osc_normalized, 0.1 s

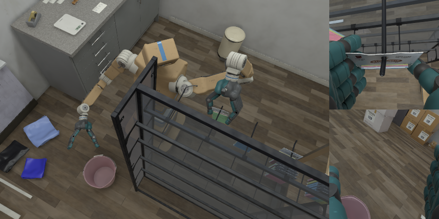R 629 -264 753, 81 54 -23, 59 -72 38, 156, tips 0 -96 181, 43 93 184, 14 93 184, -14 93 184, -43 93 184. L 278 480 1369, 58 18 -80, 0 -98 -22, 75, tips 0 53 180, 43 -47 183, 14 -47 183, -14 -48 183, -43 -47 183. Camera 895 418 2385, -44 -17 -88, -46 88 6

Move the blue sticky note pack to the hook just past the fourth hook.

[0.000, 0.000, 0.000, 0.000, 0.000, 0.000, -1.00, 0.000, 0.000, 0.000, 0.000, 0.000, 0.000, 0.000, 0.000, 0.000, 0.000, 0.000, 0.000, 0.000, 0.000, 0.000, -0.034, 0.002, 0.016, 0.038, 0.015, 0.011, 0.23, 0.000, 0.000, 0.000, 0.000, 0.000, 0.000, 0.000, 0.000, 0.000, 0.000, 0.000, 0.000, 0.000, 0.000, 0.000]
